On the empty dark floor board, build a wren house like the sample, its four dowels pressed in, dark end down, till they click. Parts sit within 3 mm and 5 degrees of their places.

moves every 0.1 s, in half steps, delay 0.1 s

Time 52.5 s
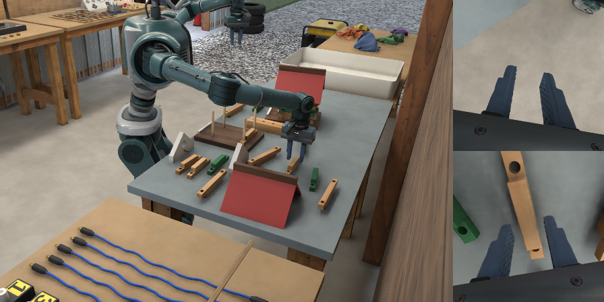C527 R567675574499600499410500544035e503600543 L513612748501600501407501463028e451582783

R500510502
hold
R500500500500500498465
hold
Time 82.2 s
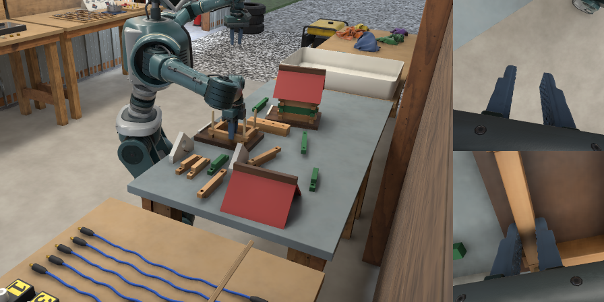C527 R512671613501600500544500590018e500600540 L512612748501600501407501463028e451583783

hold
hold
hold
R502482500
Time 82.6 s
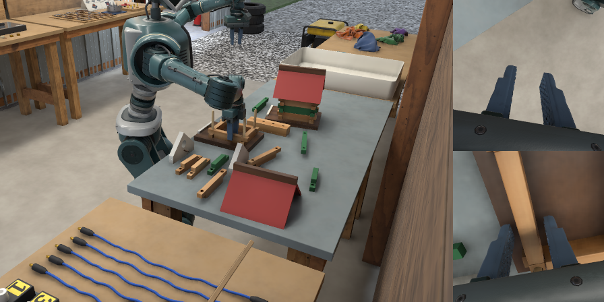C527 R512671612501600500544500590035e500600540 L512612748501600501407501463028e451583783

R500458498
R495446480503480503500
R488448460507454506500
R480464441511430505500
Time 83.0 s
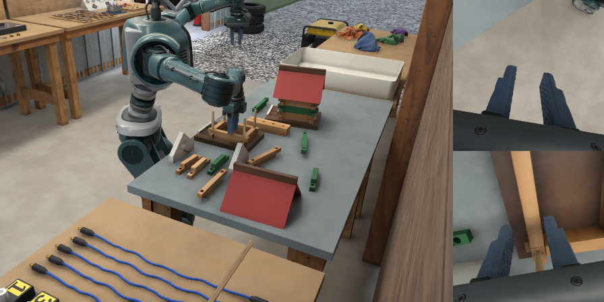C527 R511661608499600502530499595035e494595535 L513612748501600501407501463028e451583783

R475484430514414503500
R474496423515406498500
R475498421517406492500
R479496422515408483500
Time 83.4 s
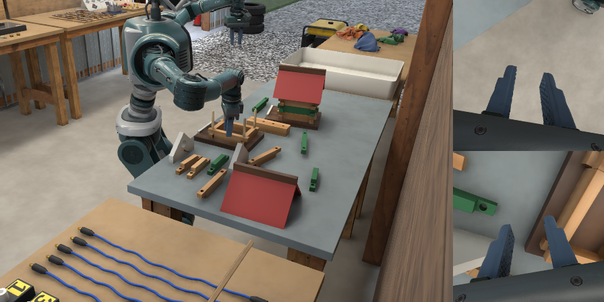C527 R506659592496599511467489594035e472595521 L513612748501600501407501463028e451583783

R480496425512408478500
R483504428509412471500
R484514432506418469500
R490528452501444473500e412502498 Le500498500
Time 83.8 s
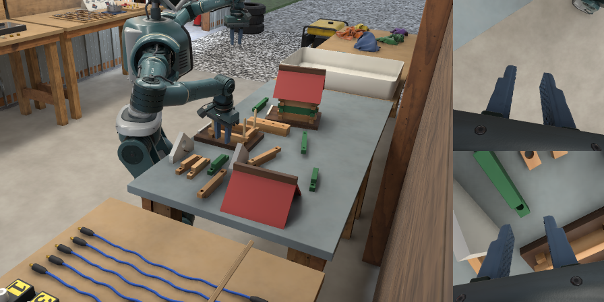C527 R502660577505598517416495555035e445594516 L512612748501600501407501463028e451583783

R495542478500474485500
R501534494499492496500
R500518498
hold
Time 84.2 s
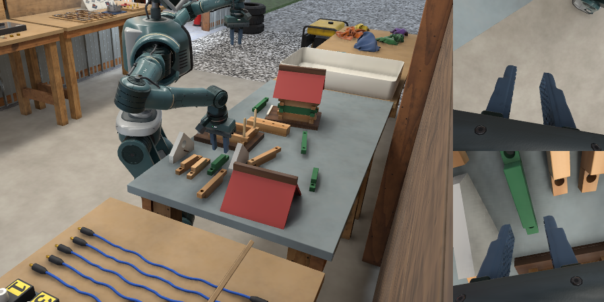C527 R501666574509598518410500544035e440595516 L513612748501600501407501463028e451583783

hold
R501522496498500500500
R500546494
R499556496
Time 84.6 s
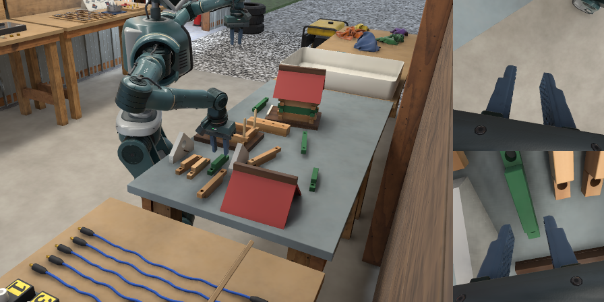C527 R501671573509598517410501544035e442595516 L512612748501600501407501463028e451583783

R500548498
R500530500
hold
hold
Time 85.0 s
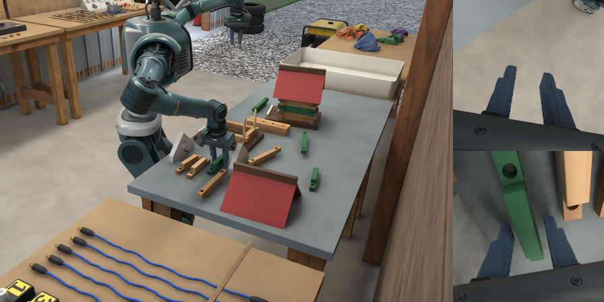C527 R501678573509598517410501544035e445595516 L513612748501600501407501463028e451583783

R500498500500500500465
hold
hold
hold
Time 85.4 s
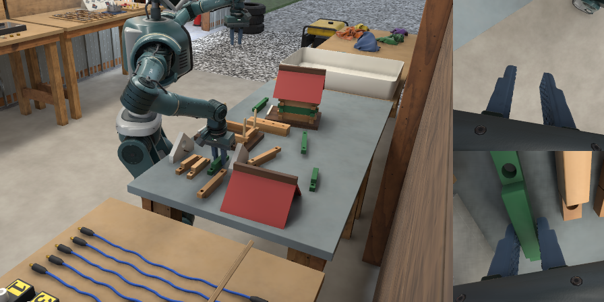C527 R501677573509598517410501544017e445595516 L512612748501600501407501463028e451583783

hold
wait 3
R500478500
R500452500500500502500
R501420502
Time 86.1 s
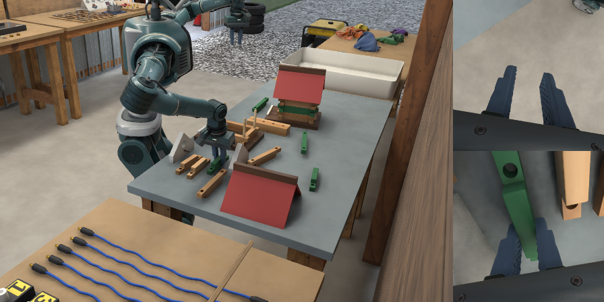C527 R501674573509598517410501544017e443594516 L513612748501600501407501463028e451583783

R504400507501500502500
R512392524503498505500
R524396543
R539414566
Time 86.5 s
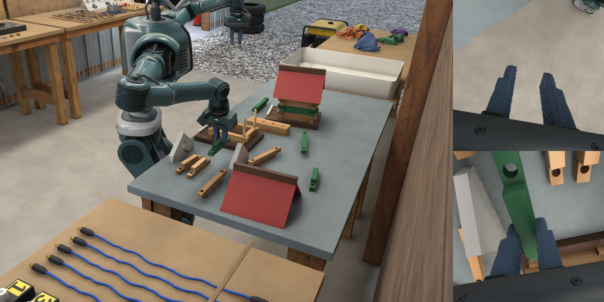C527 R503654576507598518410498544017e445594516 L512612748501600501407501463028e451583783

R550434585
R558456597e646478533 Le500502500
R561472602498500500500
R562480605499502498500
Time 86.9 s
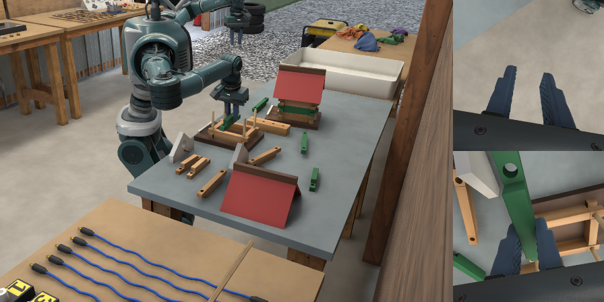C527 R514641594507598518410498544017e474590522 L513612748501600501407501463028e451583783

R561484607499502496500
R561490602
R555498591
R537518559500500498500e552496548
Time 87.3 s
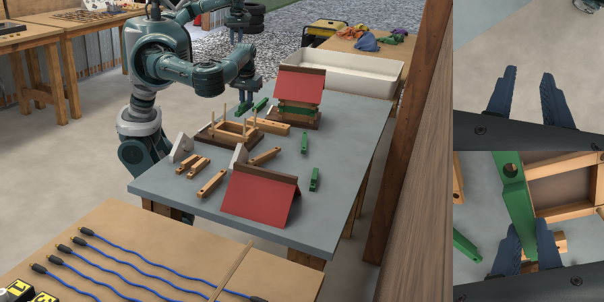C527 R527638616508598517410500544017e498587538 L513612748501600501407501463028e451583783

R516536525
R503528505
R500512500
hold
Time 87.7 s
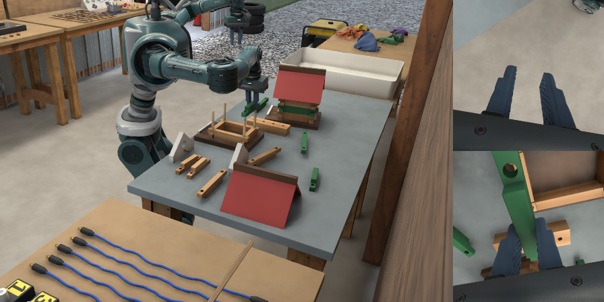C527 R530643622509598517410501544017e501588541 L512612748501600501407501463028e451583783

hold
hold
R499504498
R499508498500500498500
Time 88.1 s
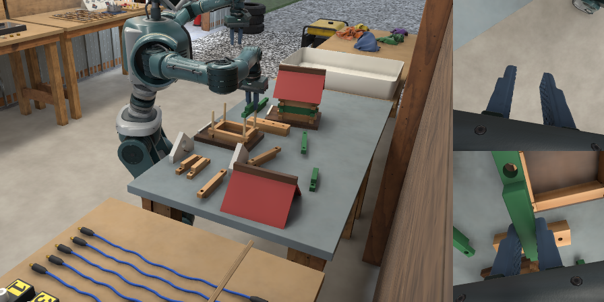C527 R530643622509598517410501544017e501588541 L512612748501600501407501463028e451583783

R498512500
R500512500
R500512500
R500510500
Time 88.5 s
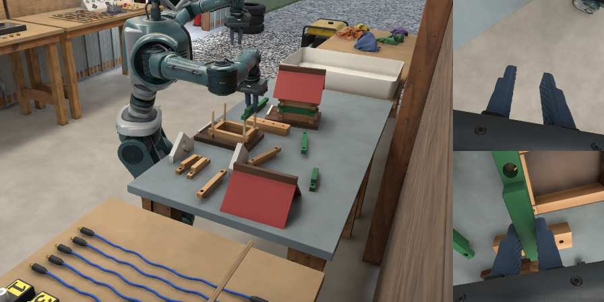C527 R530646622510598517410501544017e501589541 L512612748501600501407501463028e451583783

hold
R500502500
hold
hold
R500522500
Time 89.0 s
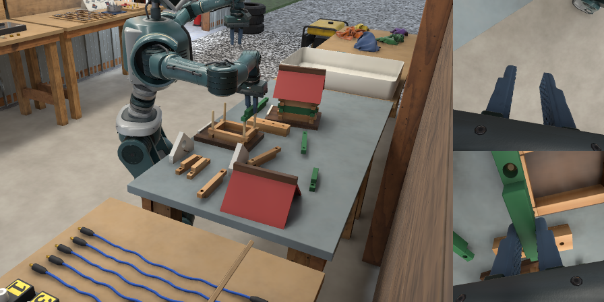C527 R530647622510598517410501544017e501590541 L512612748501600501407501463028e451583783

R500546500
R500562500
R500562498
R500550498
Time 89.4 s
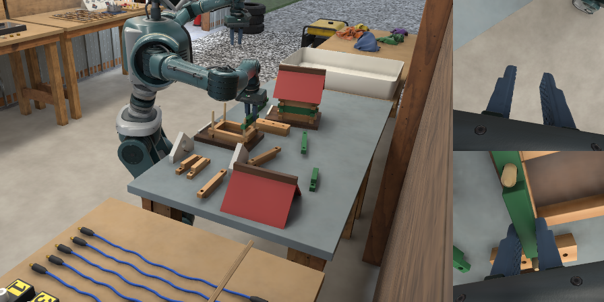C527 R530658622510598517410501544017e501595541 L512612748501600501407501463028e451583783

R500534500
R500524500
R500520500
R500512500
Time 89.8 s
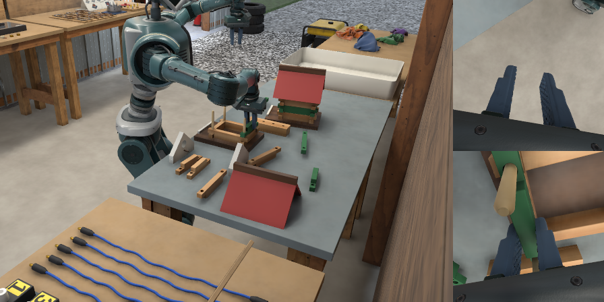C527 R530664622510598517410502544017e501598541 L512612748501600501407501463028e451583783

hold
hold
R500500500500500500500
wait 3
R500500500500500500518
hold
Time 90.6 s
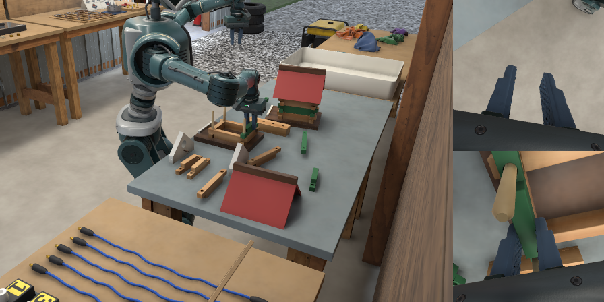C527 R530664622510598517410502544018e501598541 L512612748501600501407501463028e451583783

hold
hold
hold
hold
R500490500
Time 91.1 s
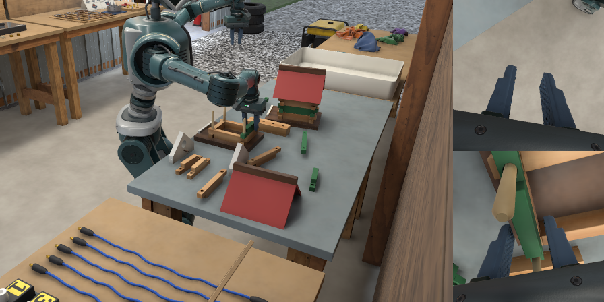C527 R530664622510598517410502544035e501598541 L512612748501600501407501463028e451583783

R500466498
R512448485
R539450454496496501500
R564468421493494502500
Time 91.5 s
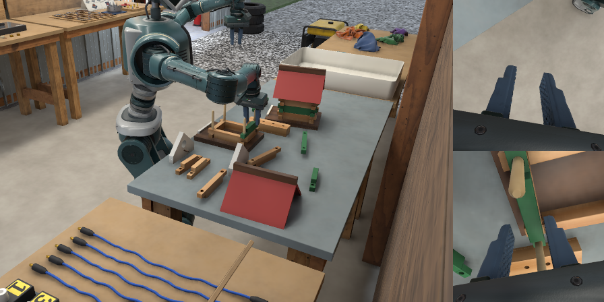C527 R533656617510598516410502543035e499594539 L512612748501600501407501463028e451583783

R579488402491492504500
R583504393491492504500
R586510392491492504500
R588510390489492501500e500498498
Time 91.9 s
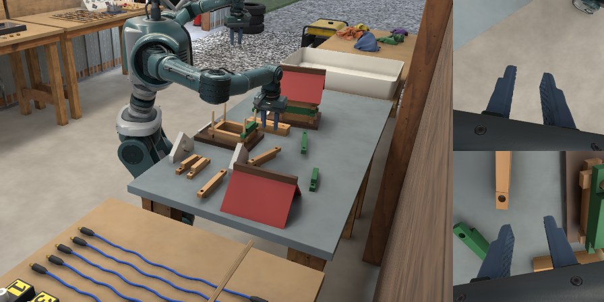C527 R550655595505599511408501538035e495594535 L512612748501600501407501463028e451583783

R588510390489490501500e511496507
R587510392489490503500e520498518
R587510392489490503500e528502528
R585510394489492503500
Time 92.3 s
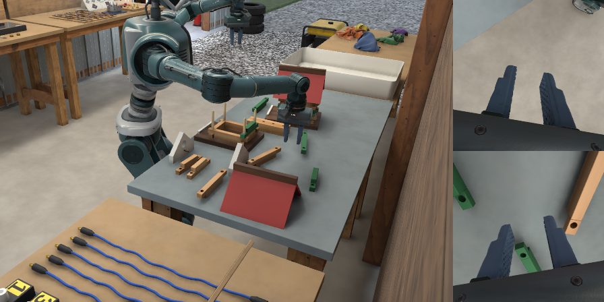C527 R568657572502600504405501532035e499594539 L512612748501600501407501463028e451583783

R576516404491492504500
R569522416491494502500
R547536446494496500500
R522548477
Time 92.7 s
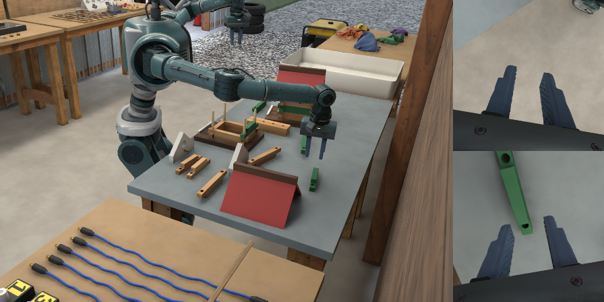C527 R581662555499600500404499528035e507597549 L513612748501600501407501463028e451583783

R508538494
hold
hold
hold
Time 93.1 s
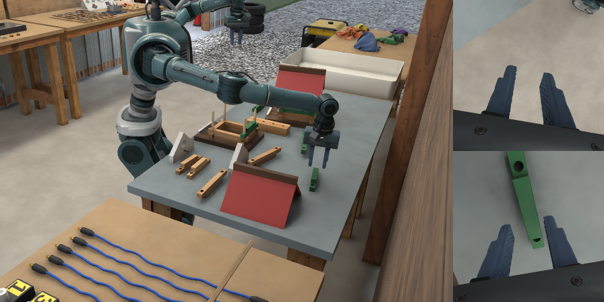C527 R582666554499600499404499528035e508599550 L512612748501600501407501463028e451583783

R500500502
hold
R500510502498498500500
R498532501
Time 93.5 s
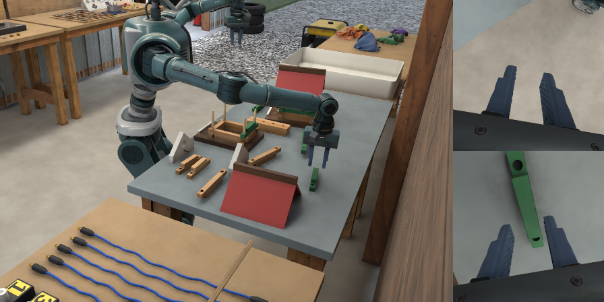C527 R582667554499600499404500527035e508599550 L512612748501600501407501463028e451583783

R497552503
R498556501
R500544500
hold
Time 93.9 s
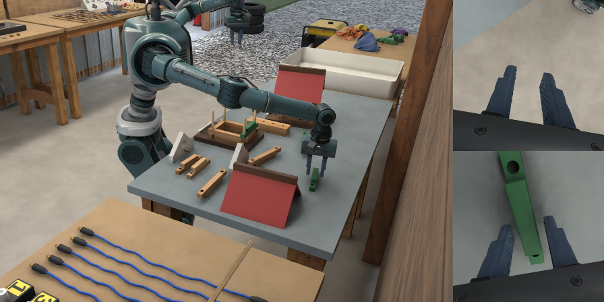C527 R581676555499600498404500527035e508603551 L513612748501600501407501463028e451583783

hold
R500498502
R500500500500500500465
hold
